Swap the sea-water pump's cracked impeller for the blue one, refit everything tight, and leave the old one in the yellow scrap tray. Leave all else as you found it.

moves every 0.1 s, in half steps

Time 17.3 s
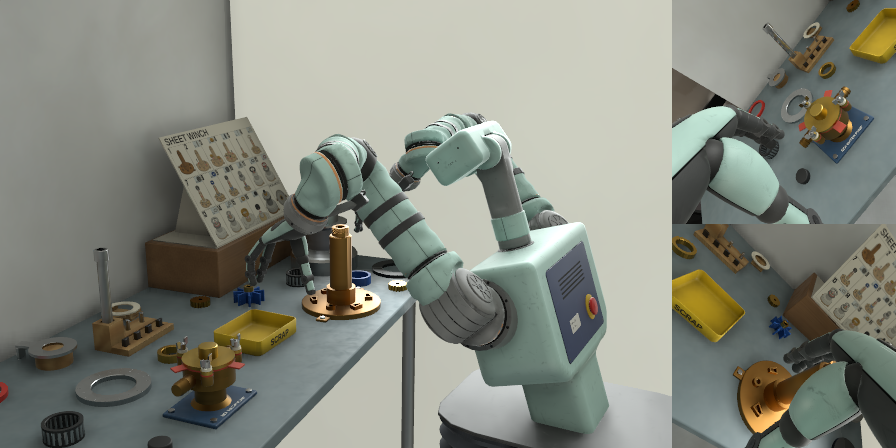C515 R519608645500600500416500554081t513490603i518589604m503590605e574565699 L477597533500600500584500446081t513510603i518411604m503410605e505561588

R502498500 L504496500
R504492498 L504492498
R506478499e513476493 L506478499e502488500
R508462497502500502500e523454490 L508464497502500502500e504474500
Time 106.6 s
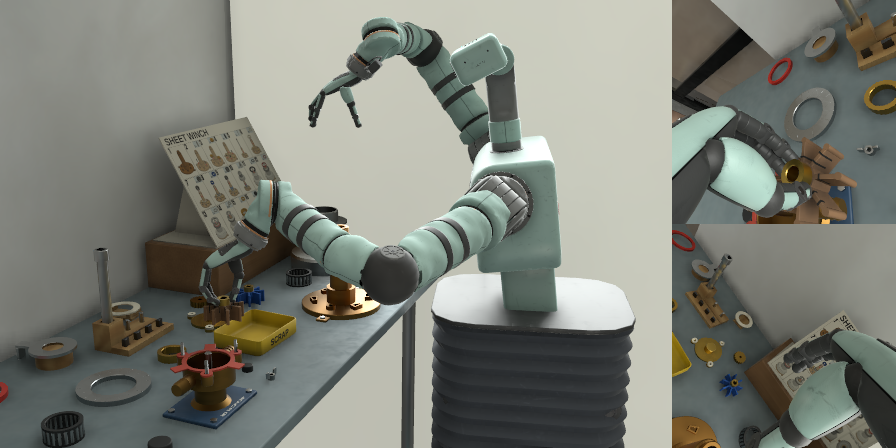C515 R497556675500600500402500520081t513490603i518589604m503590605e552520739 L445624594500600500598500521017t513476604i517446605m504448605e517598545

L520524604502502500500
L520530602502504500500e458538558
L522534601500504500500
L522534601500504500500
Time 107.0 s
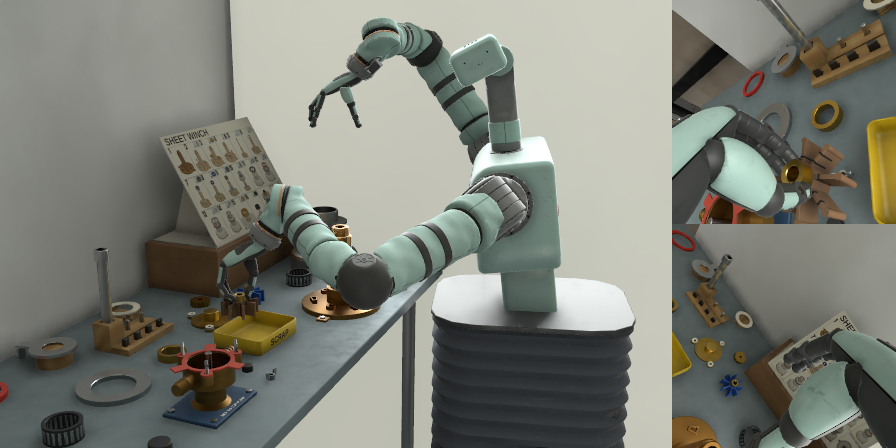C515 R497556675500600500402500520081t513490603i518589604m503590605e552520738 L450632617500600500598500519017t513476604i517446605m504448605e508605558

L520532602
L519532596502502500500
L518528584
L514518558500502500500
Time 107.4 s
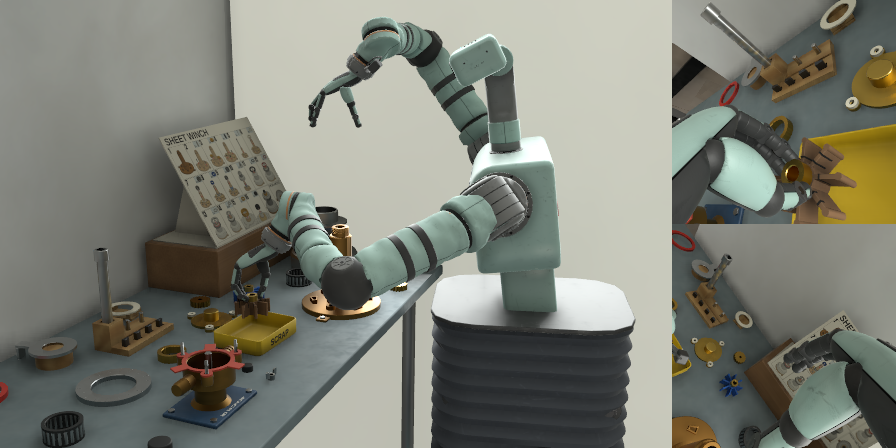C515 R497556675500600500402500520081t513490603i518589604m503590605e552520738 L453640637500600500598500518017t513476604i517446605m504448605e502611572

L508504525
hold
hold
hold
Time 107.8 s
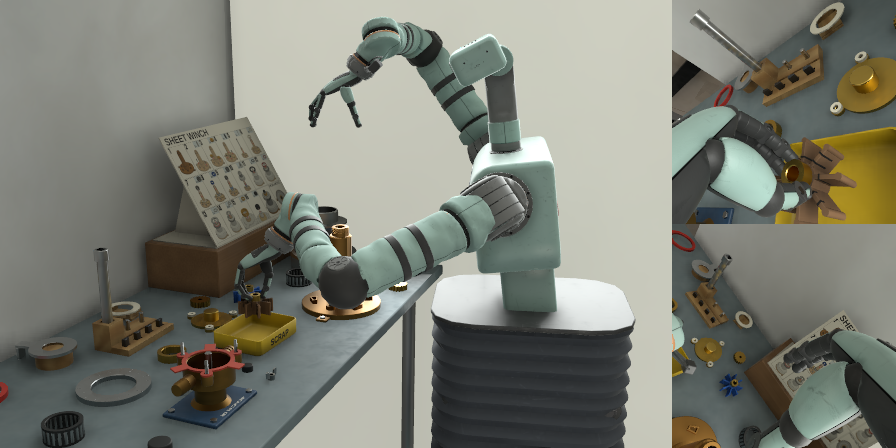C515 R497556675500600500402500520081t513490603i518589604m503590605e552520738 L454641641500600500599500517017t513476604i517446605m504448605e501611575

L502502500
L500528500
L498556498
L500558498
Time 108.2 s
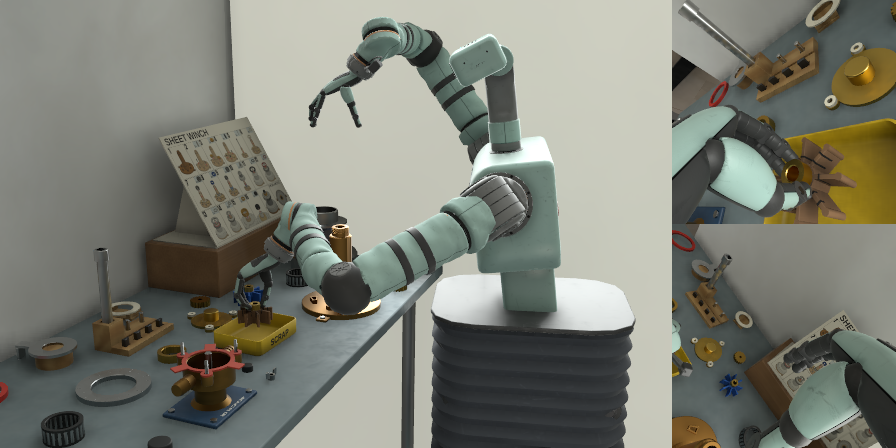C515 R497556675500600500402500520081t513490603i518589604m503590605e552520738 L453648640500600500598500517017t513476604i517446605m504448605e503615575

L502546498
L502526500
hold
hold
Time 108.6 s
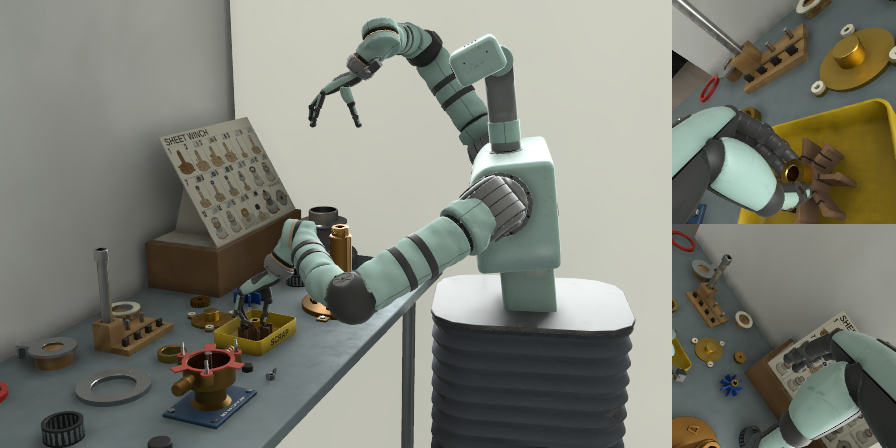C515 R497556675500600500402500520081t513490603i518589604m503590605e552520738 L453655640500600500599500517017t513476604i517446605m504448605e505618575

hold
L502498500t501493498i500505499m500502499
L502502500t499500500i500501500m500501500
Lt500501500i500499500m500499500
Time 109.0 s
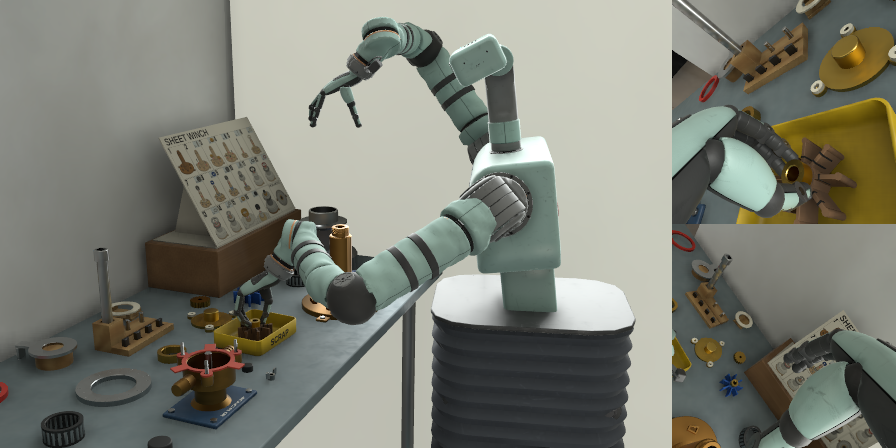C515 R497556675500600500402500520081t513490603i518589604m503590605e552520738 L453655640500600500599500517018t513477604i518445605m504447605e505619575

Lt500501500i500498500m500498500
L502492500t500502500i500498500m500497500
L502484500t500502500i500497500m500497500
L502470500t500508500i500492500m500490500
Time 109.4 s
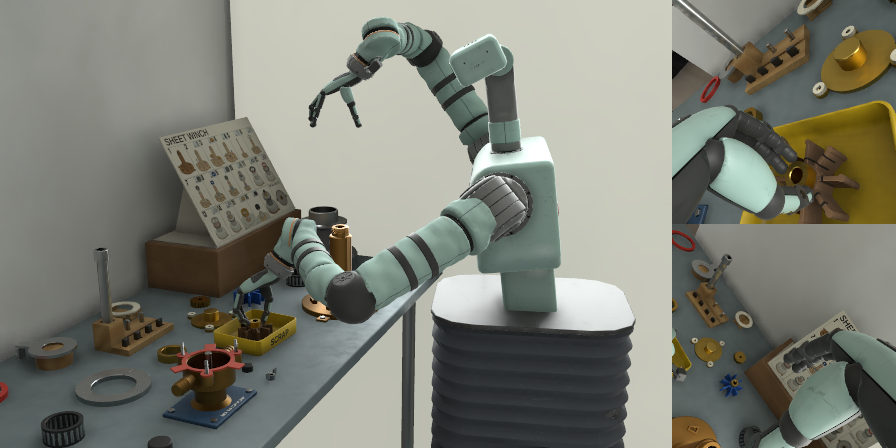C515 R497556675500600500402500520081t513490603i518589604m503590605e552520739 L453653640500600500598500517024t513479604i518442605m504444605e504618575

L502460504t500510500i500490500m500488500
L499462526500502500500
L493474554500506500500
L488486577500508500500
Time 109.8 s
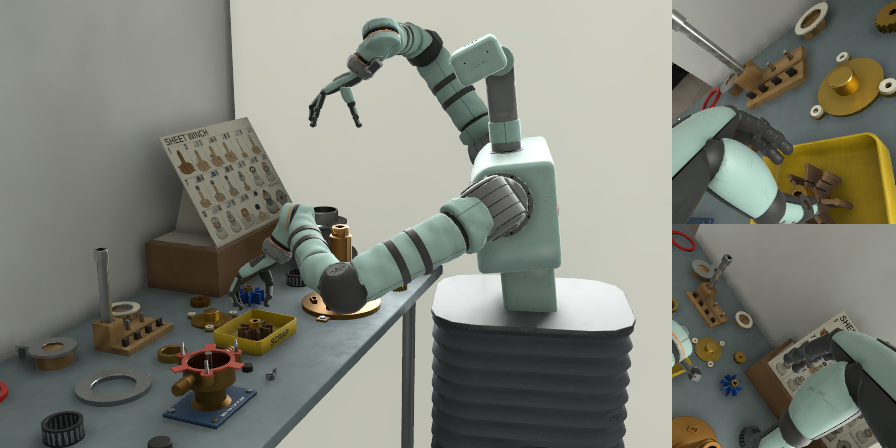C515 R497556675500600500402500520081t513490603i518589604m503590605e552520738 L452647648500600500599500514043t513488604i518433605m504433605e501615580

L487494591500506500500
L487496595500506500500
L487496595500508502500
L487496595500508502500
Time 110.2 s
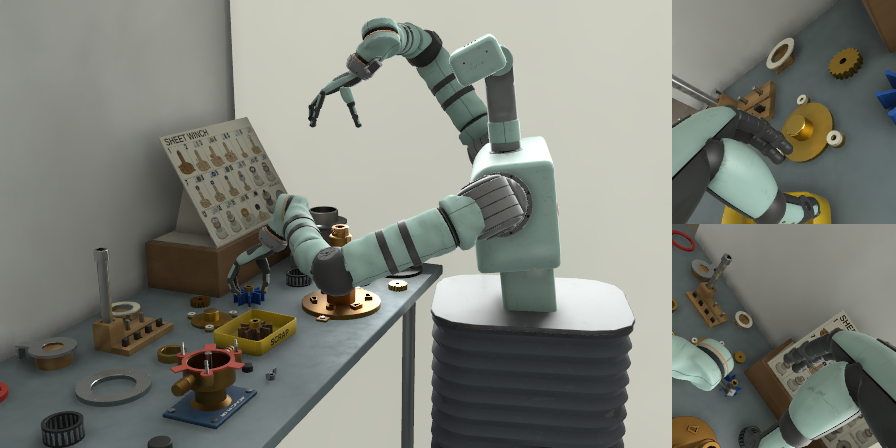C515 R497556675500600500402500520081t513490603i518589604m503590605e552520738 L448647669501600499600500509043t513489604i518433605m504433605e498614599

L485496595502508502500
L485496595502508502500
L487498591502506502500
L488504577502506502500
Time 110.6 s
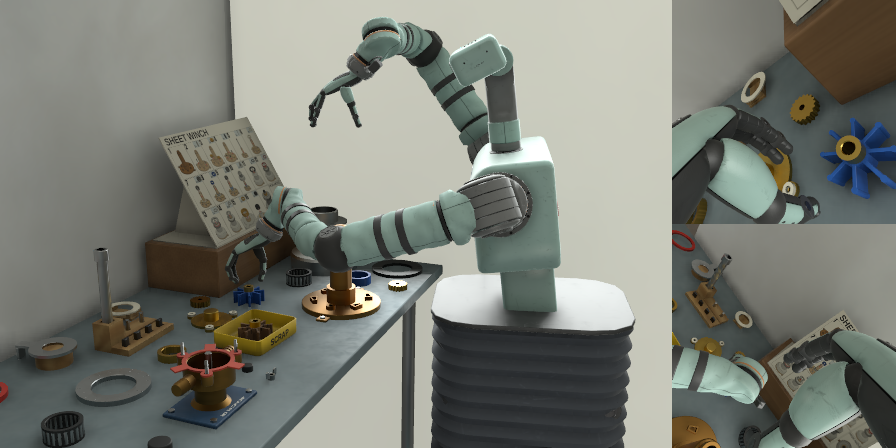C515 R497556675500600500402500520081t513490603i518589604m503590605e552520738 L445647689500600499600500504043t513489604i518433605m504433605e498609619

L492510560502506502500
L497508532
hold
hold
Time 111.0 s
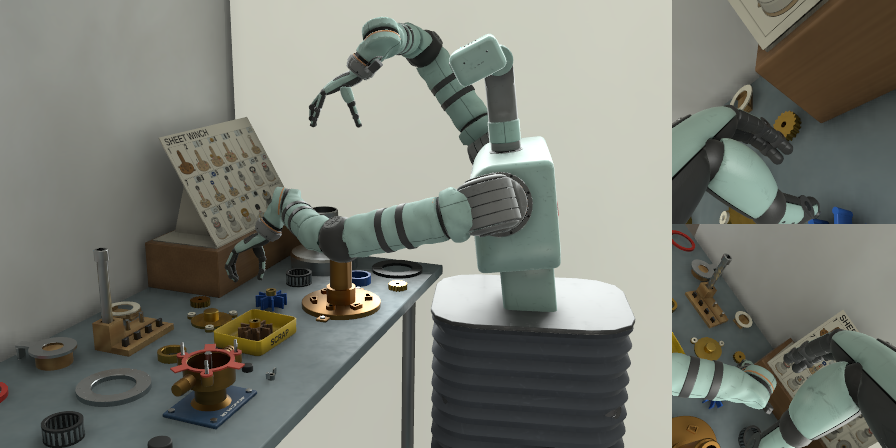C515 R497556676500600500402500520081t513490603i518589604m503590605e552520738 L444649695500600500600500502043t513489604i518433605m504433605e500607628

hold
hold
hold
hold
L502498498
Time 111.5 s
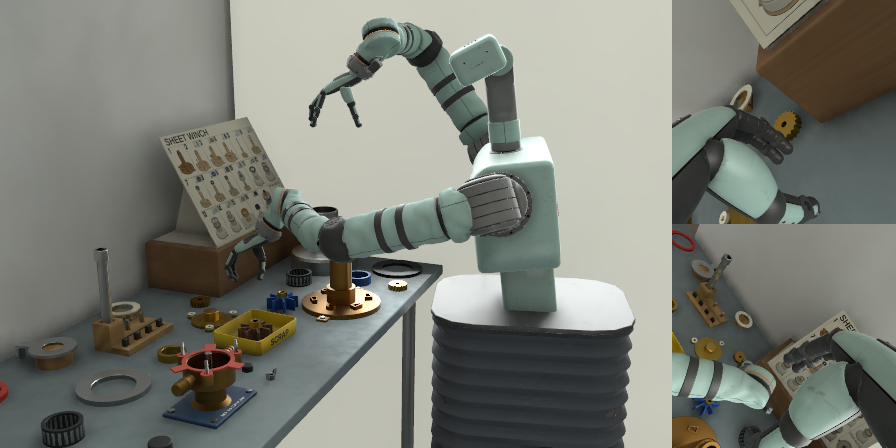C515 R497556675500600500402500520081t513490603i518589604m503590605e552520739 L443649695500600500600500502043t513489604i518433605m504433605e500607627

hold
hold
hold
L507496495500516500500
L513496491500530500500
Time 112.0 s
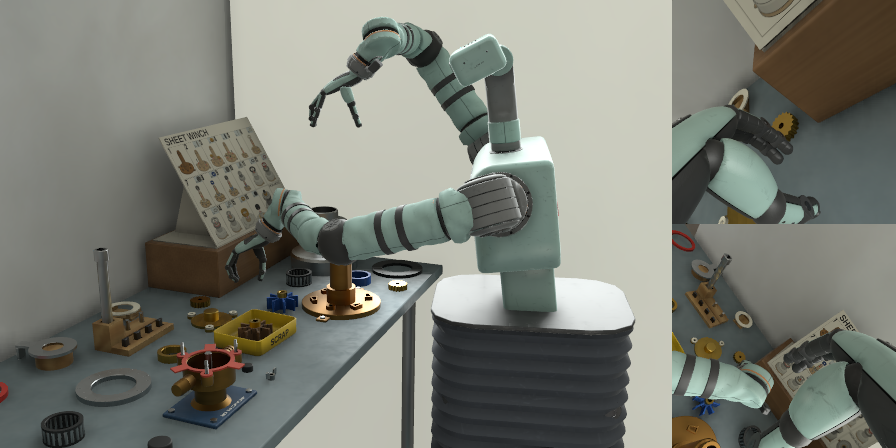C515 R497556676500600500402500520081t513490603i518589604m503590605e552520739 L444649694500600500600500494043t513489604i518433605m504433605e500608626

L513494489500536500500e488502457
L513496489500536500500
L513496489500534500500
L513496491500534498500
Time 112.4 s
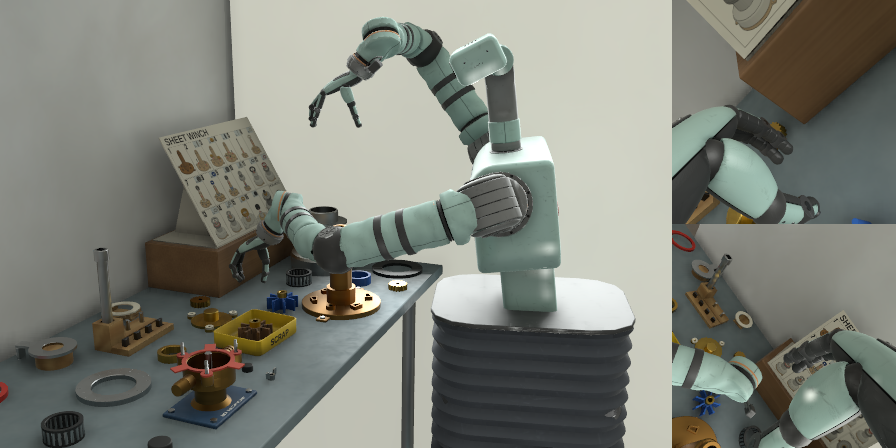C515 R497556675500600500402500520081t513490603i518589604m503590605e552520739 L447649693500600500595500468043t513489604i518433605m504433605e497609616

L513496491500536498500
L515496491500536500500
L515496491500534500500
L515496491500534500500
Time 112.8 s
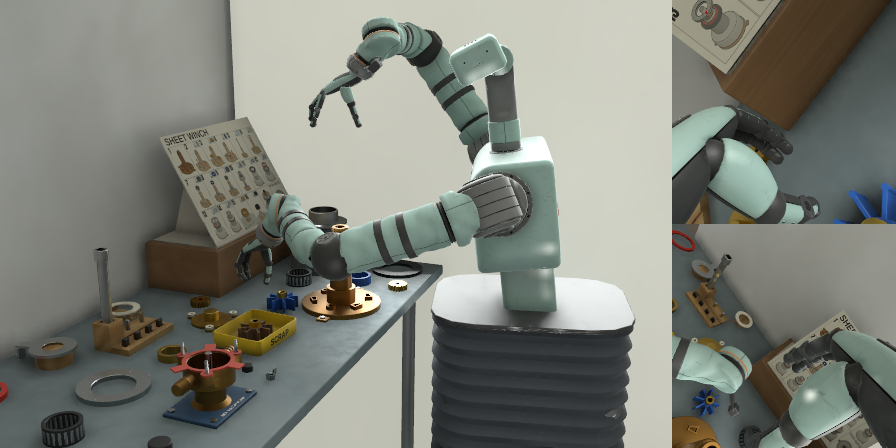C515 R497556675500600500402500520081t513490603i518589604m503590605e552520739 L449649691500600500583500444043t513489604i518433605m504433605e497610609

L513496491500536500500
L515496491500536500500
L519496492500534498500
L523498490500534498500
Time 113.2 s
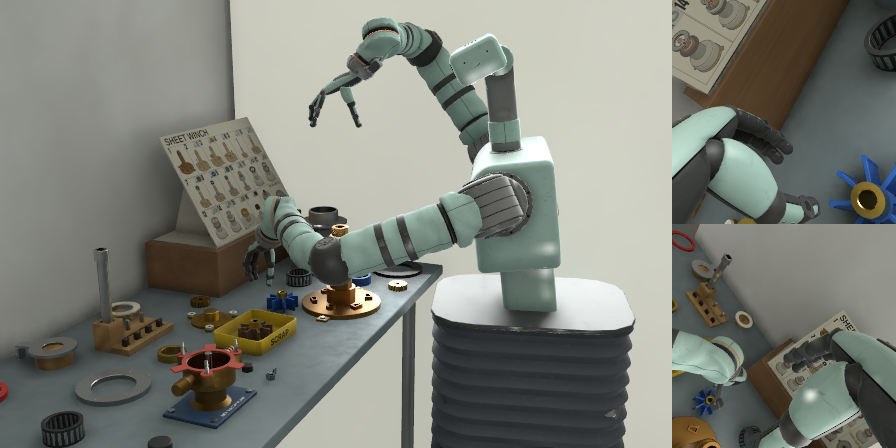C515 R497556675500600500402500520081t513490603i518589604m503590605e552520739 L453649689500600500565500424043t513489604i518433605m504433605e496611604

L529498487500534500500
L536498485500534500500
L539498488500536500500
L535498487500534500500
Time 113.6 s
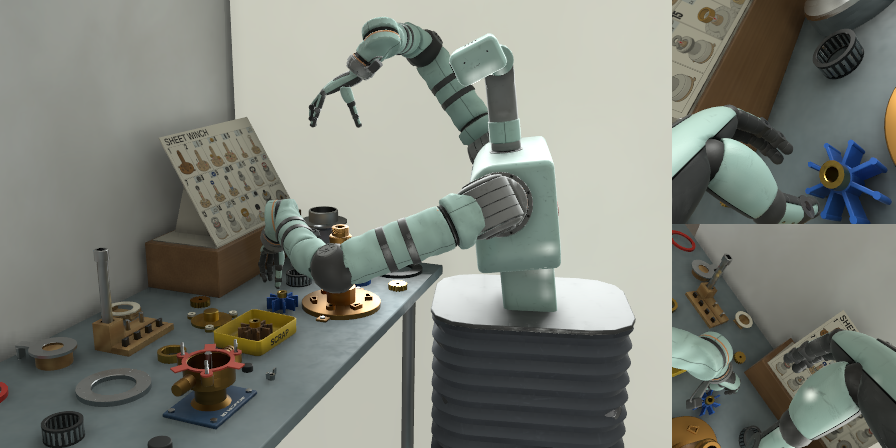C515 R497556675500600500402500520081t513490603i518589604m503590605e552520739 L460649686499600500542500409043t513489604i518433605m504433605e497612598

L523498492500520498500
hold
hold
hold
hold
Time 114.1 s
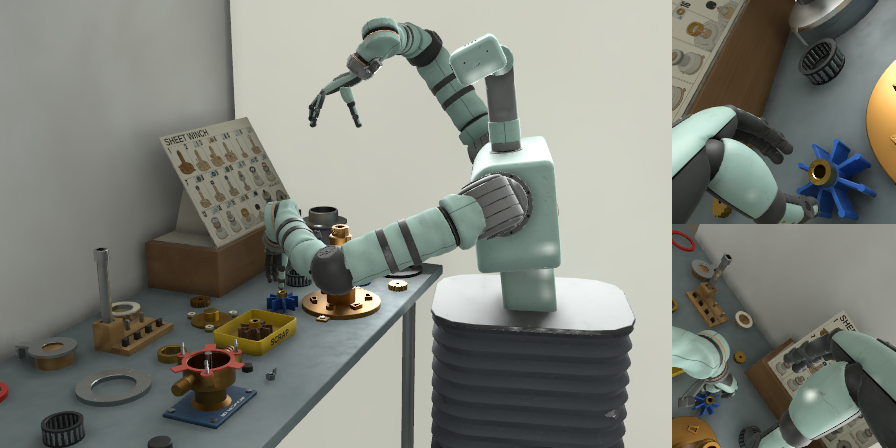C515 R497556675500600500402500520081t513490603i518589604m503590605e552520739 L462649686500600500537500407043t513489604i518433605m504433605e497613596

L514510505t500496500i500503500m500503500
L523524510t500494500i500505500m500505500
L517526508t500494500i500505500m500505500
L506522503t500495500i500505500m500505500
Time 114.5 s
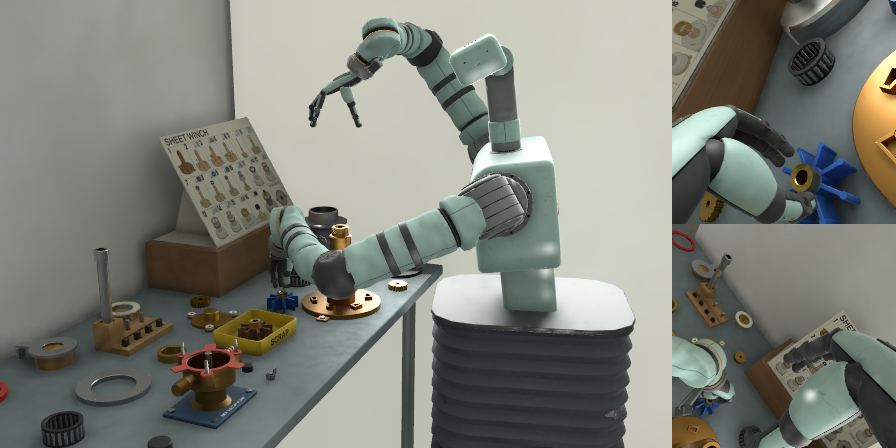C515 R497556675500600500402500520081t513490603i518589604m503590605e552520739 L465653687500600500537500407035t513484604i518437605m504437605e498615597

L502516500t500496500i500505500m500505500
L502508500t500496500i500505500m500505500
Lt500496500i500505500m500505500
Lt500496500i500505500m500505500
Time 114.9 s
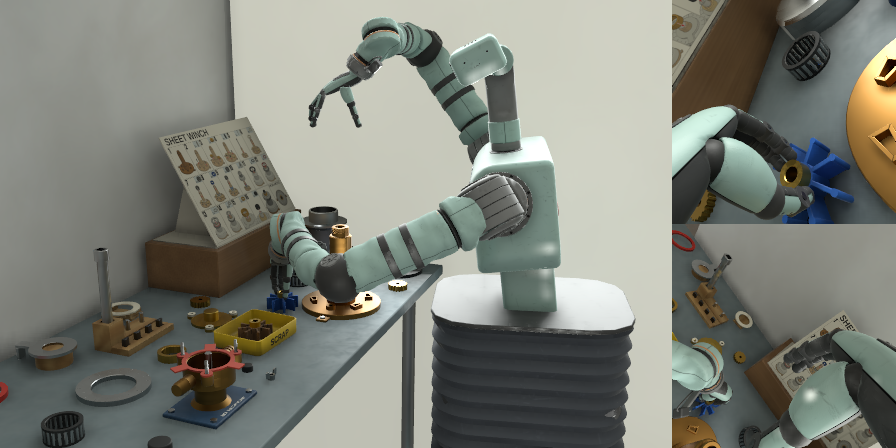C515 R497556675500600500402500520081t513490603i518589604m503590605e552520739 L465656687500600500537500407024t513479604i518443605m504443605e499617597

Lt500496500i500505500m500505500
Lt500496500i500501500m500505500
Lt500501500m500503500
Lt500496499i500504499m500501499
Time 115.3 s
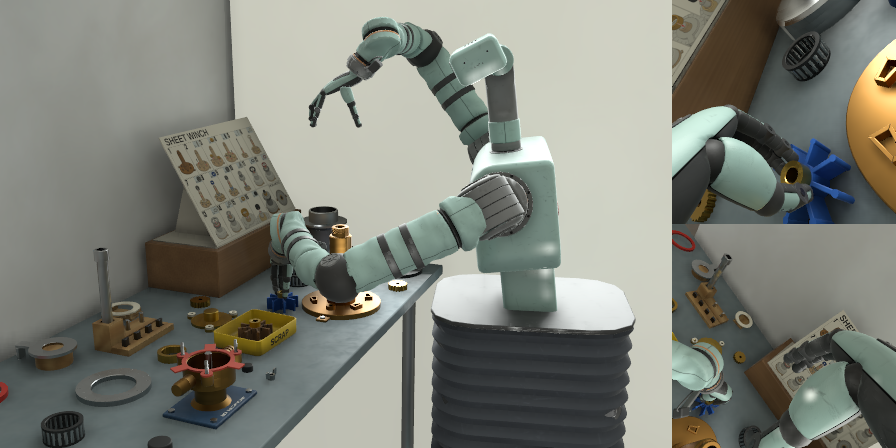C515 R497556675500600500402500520081t513490603i518589604m503590605e552520739 L465656687500600500537500407019t513478605i518445606m504447606e499617597

Lt501491497i500507498
Lt500493498i500505499
Lt500493498m500502499
hold
Lt501493498i499506498
hold
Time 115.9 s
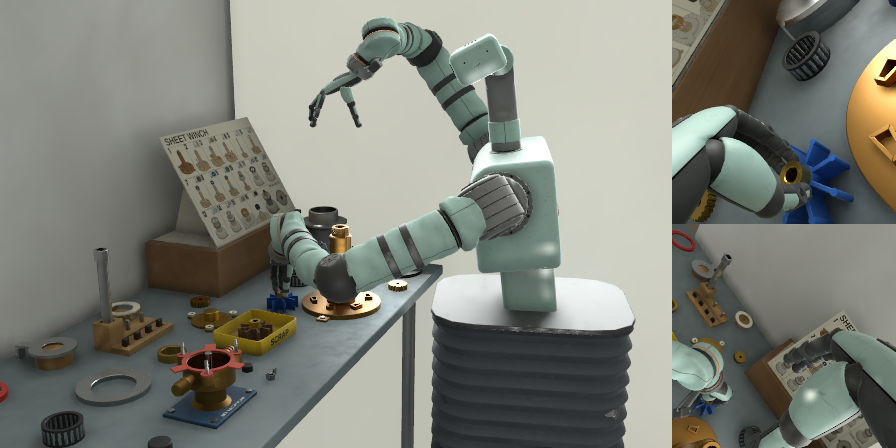C515 R497556675500600500402500520081t513490603i518589604m503590605e552520739 L465656687500600500537500407017t513477604i518447605m504447605e499617597

L502488500
L502480500
L502472500
L502462498
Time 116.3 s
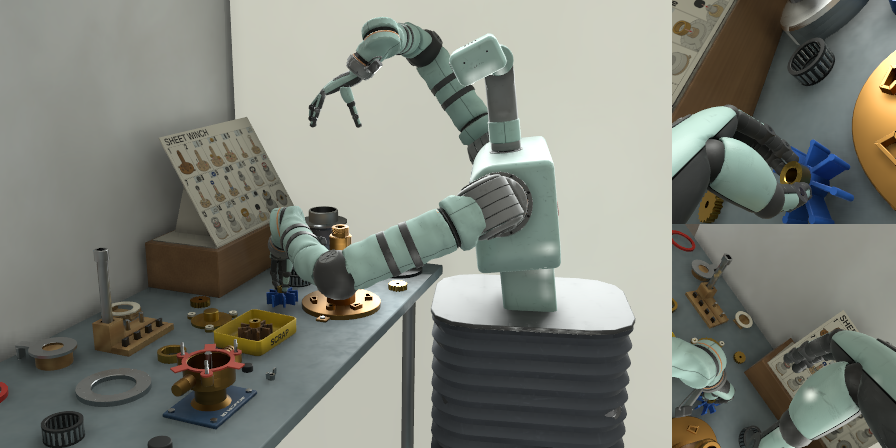C515 R497556675500600500402500520081t513490603i518589604m503590605e552520739 L465652687500600500537500407017t513476604i517447605m504447605e498615597

L502442498500490500500t500492498m500503499
L501426492500478500500t501491498i500506498
L496430463500470500500t501490498i500507498
L489444431500468500500
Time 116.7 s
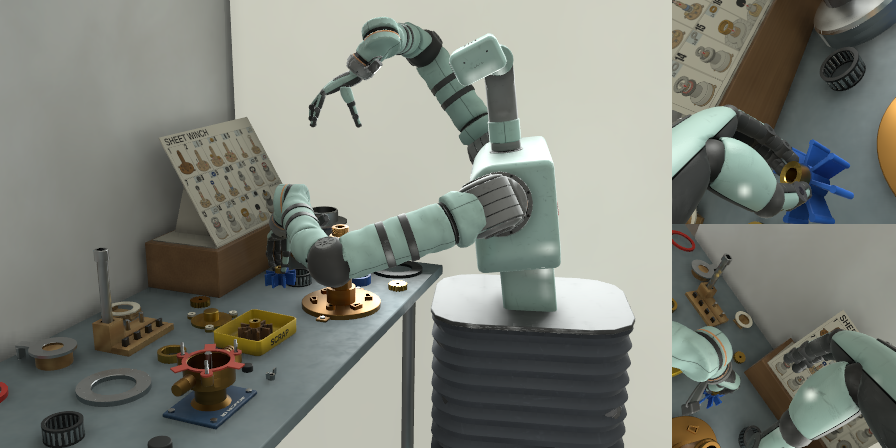C515 R497556676500600500402500520081t513490603i518589604m503590605e552520739 L464638682500600500553500415016t513476604i518447605m504448605e496608593

L485462410500468500500
L482476398500468500500
L480482394498468500500
L482482396498468500500
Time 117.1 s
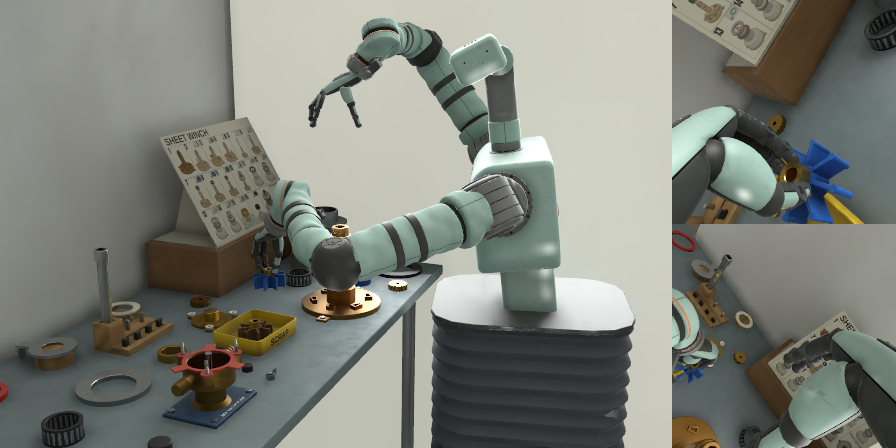C515 R497556675500600500402500520081t513490603i518589604m503590605e552520739 L459634660500600500572500430015t513475604i518447605m504448605e498603576

L482482398500468500500
L482480398498468500500
L482482396498468498500
L482482398500468498500
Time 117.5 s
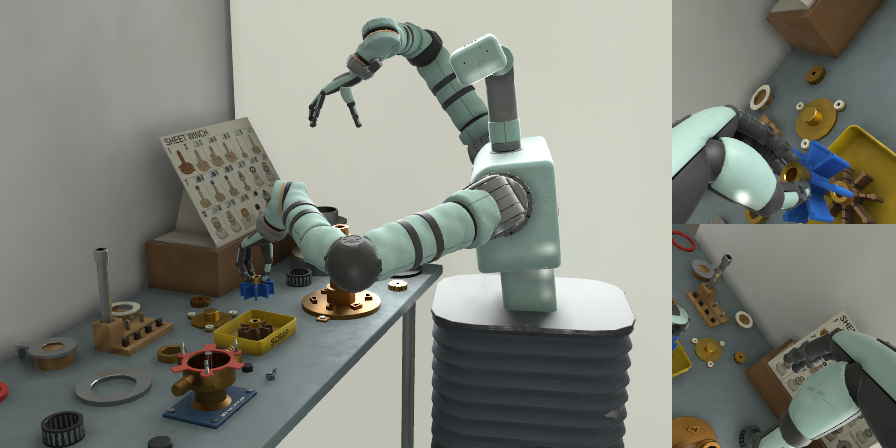C515 R497556675500600500402500520081t513490603i518589604m503590605e552520739 L455630637500600501587500450015t513475604i518447605m504448605e505598560

L482480398498468500500
L482480398498468500500
L482480400498468500500
L482480400498468500500
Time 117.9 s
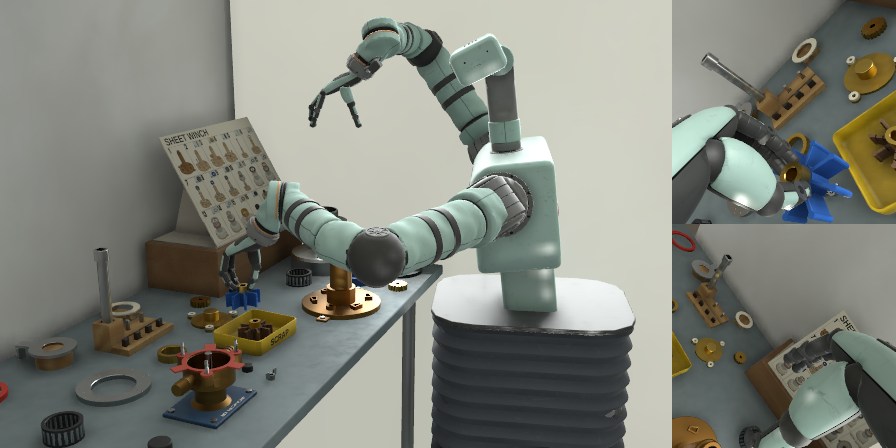C515 R497556675500600500402500520081t513490603i518589604m503590605e552520739 L450627614500600500596500472015t513475604i518447605m504448605e514591548

L482480400500468500500
L482480400500468500500
L482484398498468502500
L482490398498468502500
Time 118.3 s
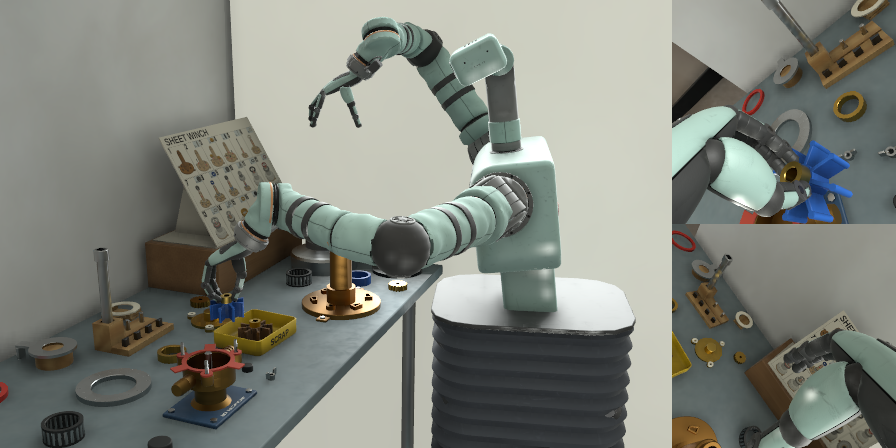C515 R497556675500600500402500520081t513490603i518589604m503590605e552520739 L445624591500600500600500496015t513475604i518447605m504448605e522585540

L482494400498468500500t500490497m500504499
L483496402498468500500
L486504414498470500500
L490512435500474500500
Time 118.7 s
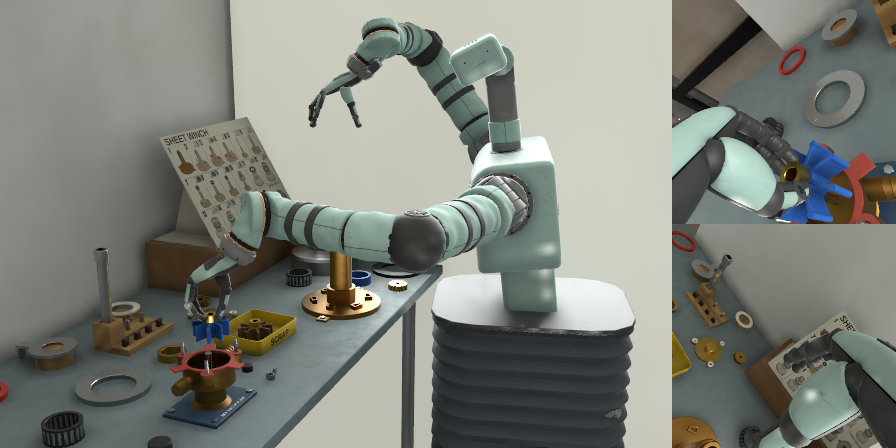C515 R497556675500600500402500520081t513490603i518589604m503590605e552520739 L441625571501600500598499520014t513475604i518447605m504448605e528582536

L495508465500486502500
L501500492498496502500
L502496502
hold
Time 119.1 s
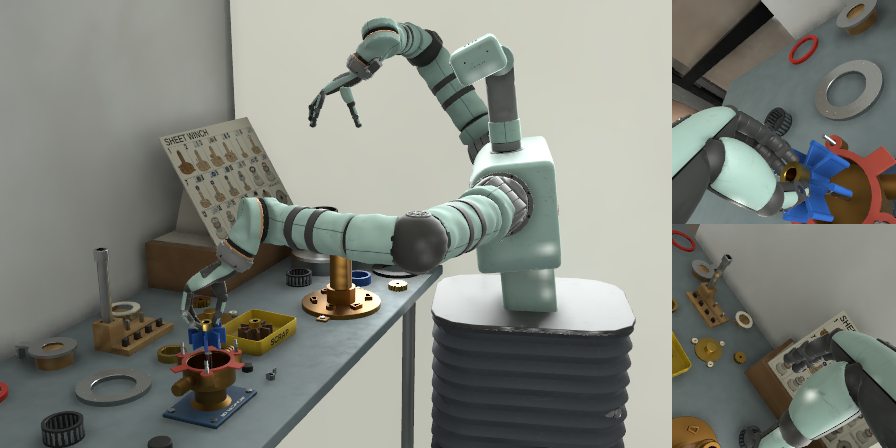C515 R497556675500600500402500520081t513490603i518589604m503590605e552520739 L441626568500600500597500524014t513475604i518447605m504448605e528582536

L504496502
L504508502
L504520502
L504520502
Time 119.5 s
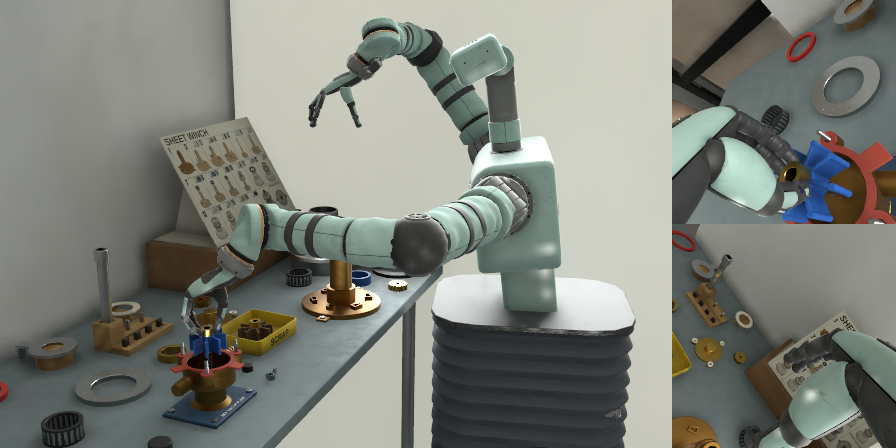C515 R497556675500600500402500520081t513490603i518589604m503590605e552520739 L441630568500600500597500524014t513475604i518447605m504448605e528583536

L502514502
L502510502
L504508502
L504508500
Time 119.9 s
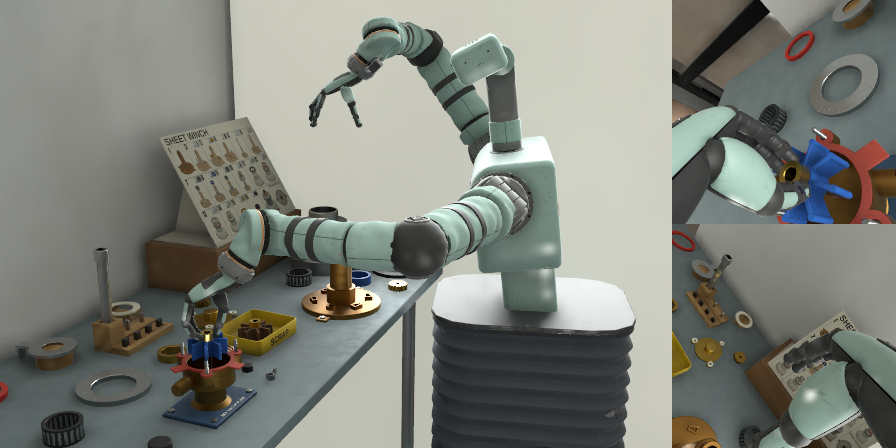C515 R497556675500600500402500520081t513490603i518589604m503590605e552520739 L441632568500600500597501524015t513475604i518447605m503448605e528584536

hold
hold
hold
hold
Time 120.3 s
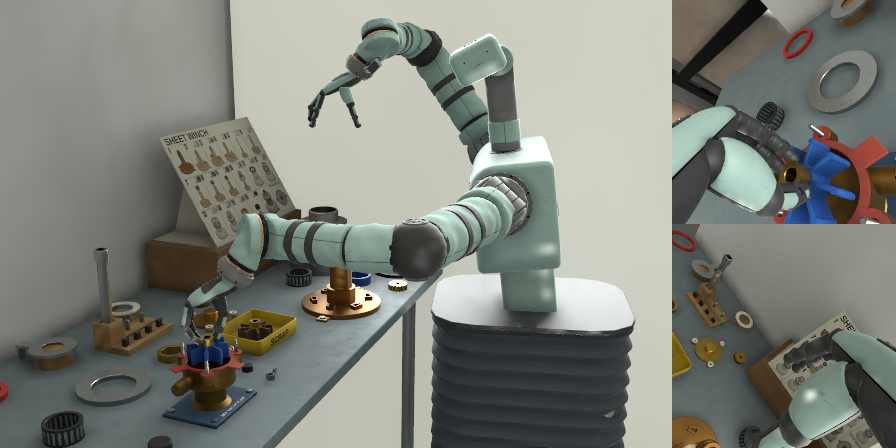C515 R497556675500600500402500520081t513490603i518589604m503590605e552520739 L441633568500600500597500523016t513476604i518447605m503447605e528585536

hold
L504492504
L504492504
hold
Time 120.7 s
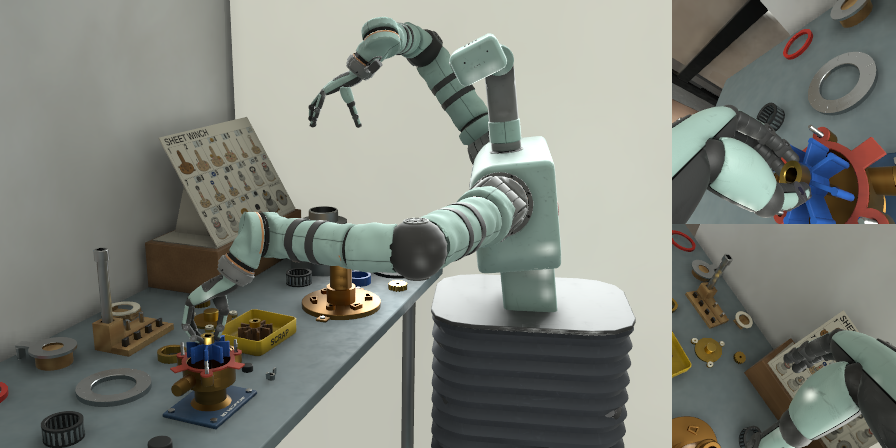C515 R497556675500600500402500520081t513490603i518589604m503590605e552520739 L441633569500600500597500523016t512476604i518447605m503447605e528584536

L504494502
hold
hold
L504506502
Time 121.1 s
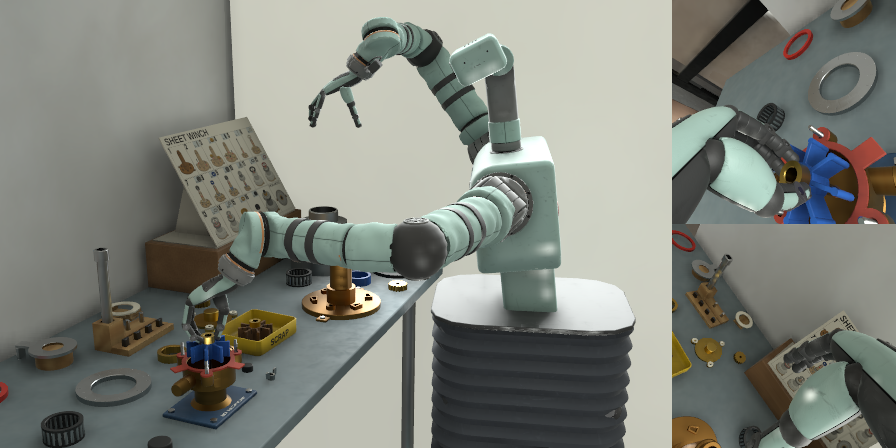C515 R497556675500600500402500520081t513490603i518589604m503590605e552520739 L441633569500600500597500523017t512476604i518447605m503447605e528584536

L504518502
L504526502
L504528502
L504524502
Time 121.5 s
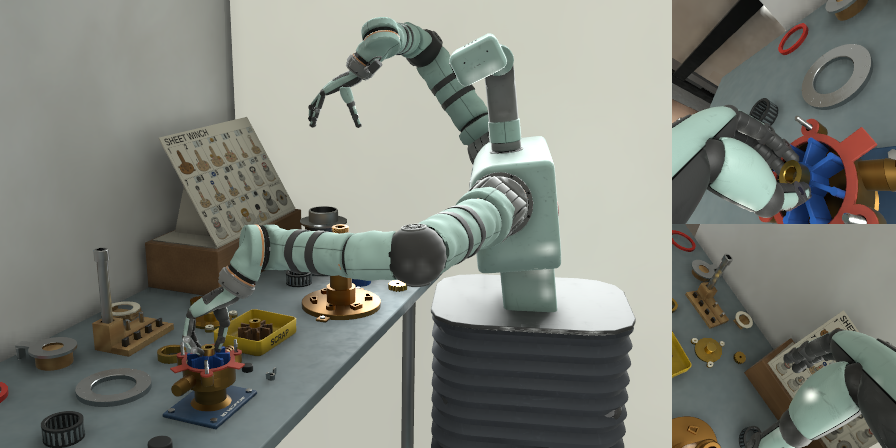C515 R497556675500600500402500520081t513490603i518589604m503590605e552520739 L441639569500600500597500523017t512476604i518446605m503447605e528587536

L504518502
L504510502
L504506502
hold
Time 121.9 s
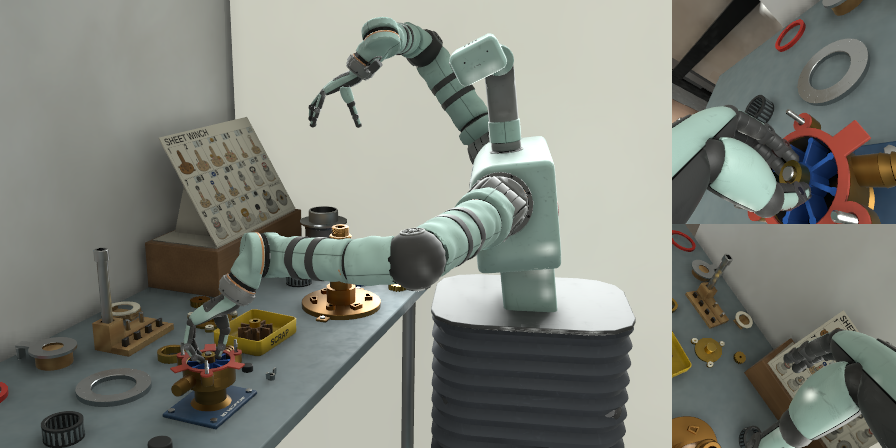C515 R497556675500600500402500520081t513490603i518589604m503590605e552520739 L441642569500600500597500524017t512476604i518446605m503447605e528589536

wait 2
Lt500495499i500504499m500503499
Lt500501500i500501500m500501500
Li500499500m500499500
L504494502t500501500i500498500m500498500
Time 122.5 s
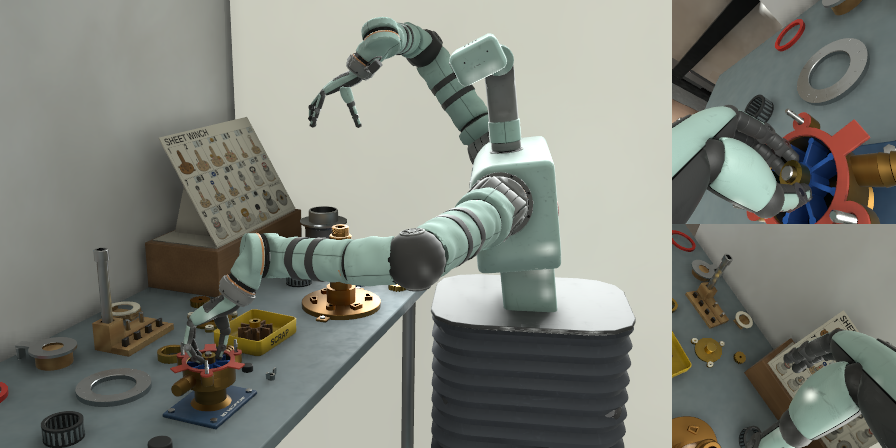C515 R497556675500600500402500520081t513490603i518589604m503590605e552520739 L441642569500600500597500523019t512477604i518445606m503446606e528589536

L504490502t500502500i500498500m500498500
L504484500t500503500i500498500m500497500
L502470500t500508500i500492499m500490499
L504456504t500509500i500491499m500489499
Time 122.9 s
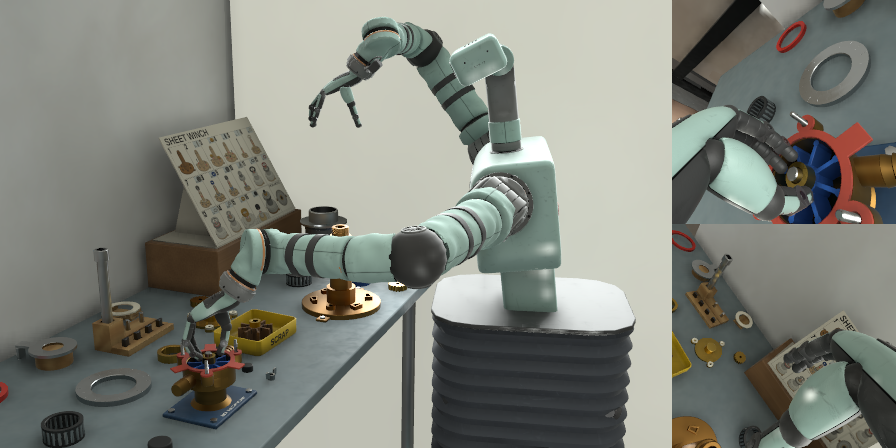C515 R497556675500600500402500520081t513490603i518589604m503590605e552520739 L441639569500600500597500523027t512481604i518441605m503441606e528587536

L512452523
L521456548m500497500
L531472573
L537494592
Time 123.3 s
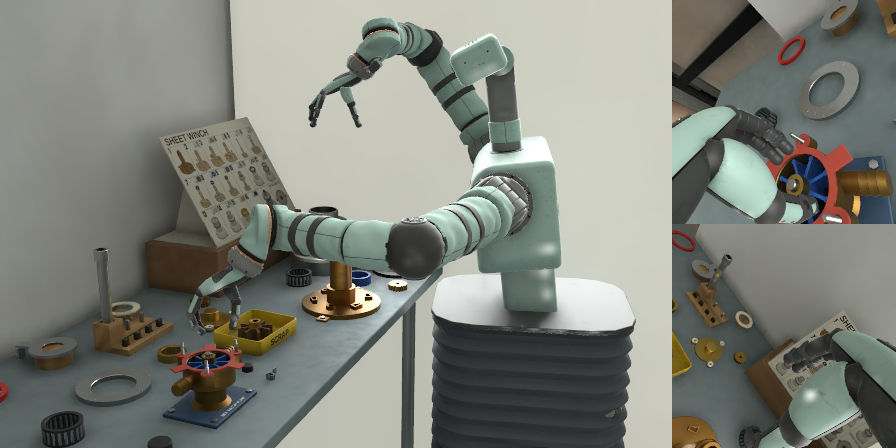C515 R497556675500600500402500520081t513490603i518589604m503590605e552520739 L445631578500600500597500524041t512487604i518434605m503433605e527585537

L537516594
L534538584
L528566563
L520586544
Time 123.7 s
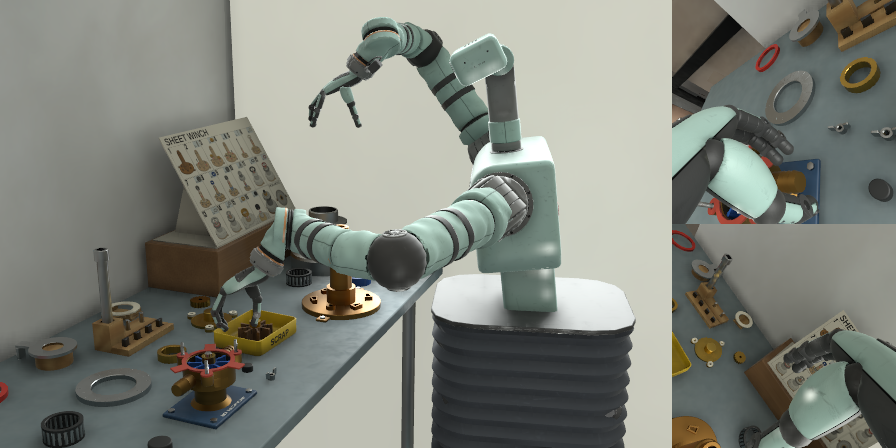C515 R497556675500600500402500520081t513490603i518589604m503590605e552520739 L452640596500600500597500524041t512487604i518434605m503433605e521592542

L515586530
L512572521
L509542515
hold
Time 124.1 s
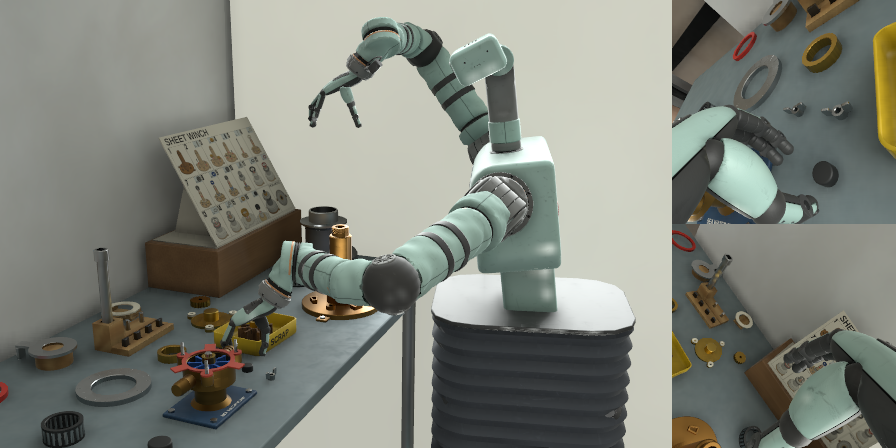C515 R497556675500600500402500520081t513490603i518589604m503590605e552520739 L454656601500600500597500524041t512487604i518434605m503433605e519602545

L502498500
hold
L502496500
L502496502e506528505
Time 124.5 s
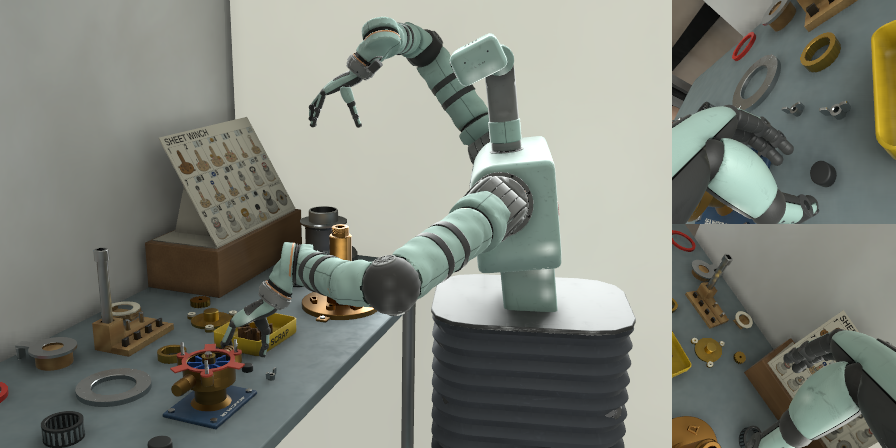C515 R497556675500600500402500520081t513490603i518589604m503590605e552520739 L454656601500600500597500523041t512487604i518434605m503433605e519602545

Le515562510
Le521580516
Le522586524
Le523590534
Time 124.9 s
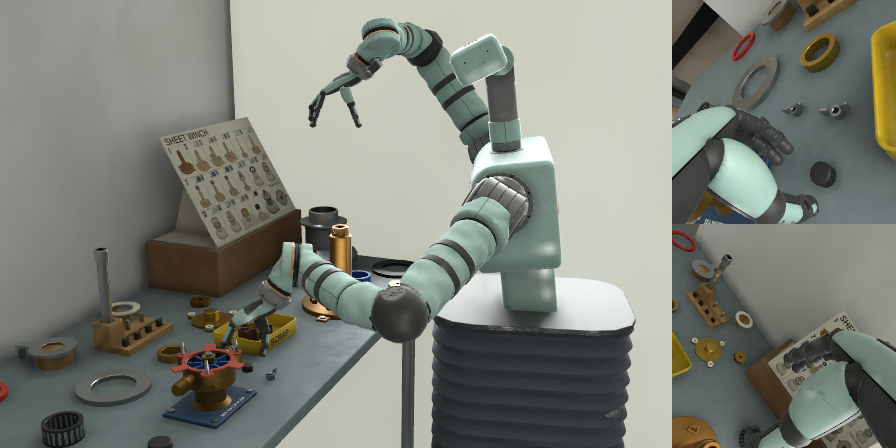C515 R497556675500600500402500520081t513490603i518589604m503590605e552520739 L454656601500600500597500523041t512487604i518434605m503433605e524617548

Le524590545
Le525588555
Le521572554
hold
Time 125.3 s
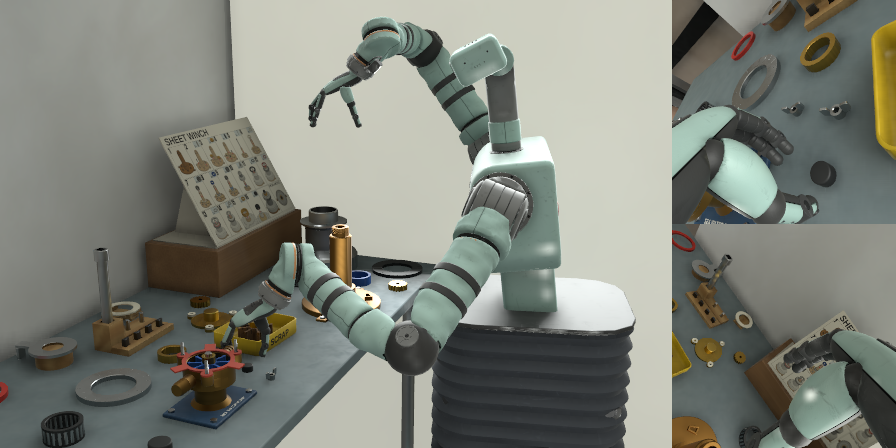C515 R497556675500600500402500520081t513490603i518589604m503590605e552520739 L454656601500600501597500523041t512487604i518434605m503433605e529636558

hold
hold
L499510512t500496500i499503500m500503500
L498522520t500494500i499504500m500505500
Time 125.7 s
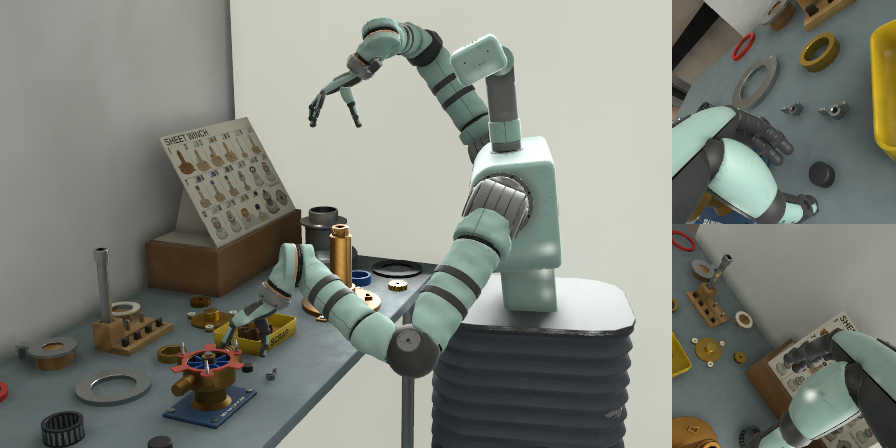C515 R497556675500600500402500520081t513490603i518589604m503590605e552520739 L454657602500600500597500523040t512487604i518434605m503434605e529637559

L498524516i500504500
L501522506t500496500i500504500m500505500
L502514500t500496500i500504500m500505500
L502506500m500505500
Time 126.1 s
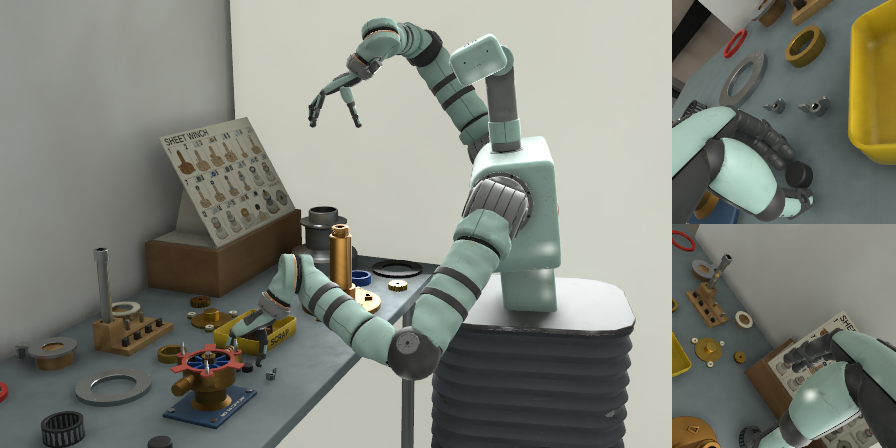C515 R497556675500600500402500520081t513490603i518589604m503590605e552520739 L453662603500600500597500524028t512481604i518440605m503440605e530638561

Lt500497500i500503500m500505500
Lt500496500i500503500m500505500
Lt500496500i500503500m500505500
Lt500496500i500503500m500505500
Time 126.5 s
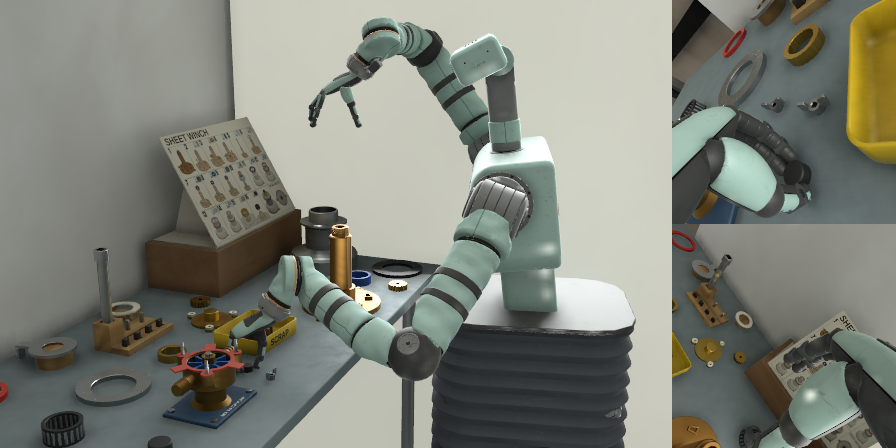C515 R497556675500600500402500520081t513490603i518589604m503590605e552520739 L453663603500600500597500524019t513477604i518443605m503447605e530639561

Lt500496500i500503500m500505500
Lt500501500i500503501m501500500
Lt500496499i500501500m501501499
Lt501491497i500503498m500503498
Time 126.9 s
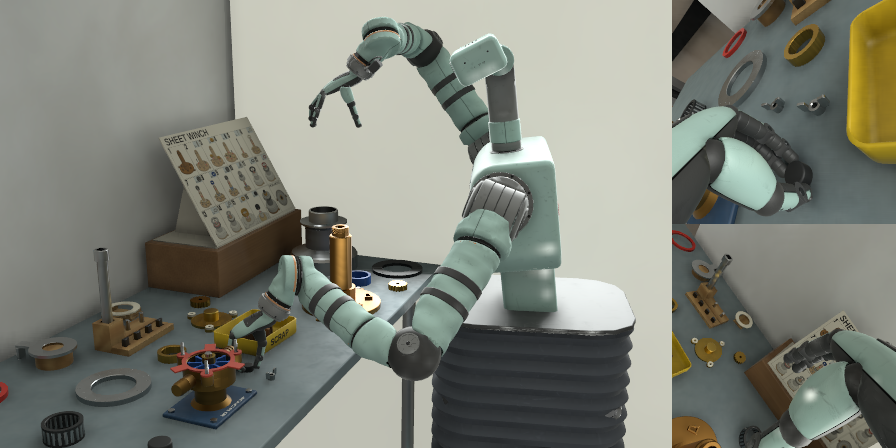C515 R497556675500600500402500520081t513490603i518589604m503590605e552520739 L453663603500600500597500523018t513477605i518445606m504448606e530638561

Lt501485496i500506498m500505498
Li500507498
hold
Lt501491497
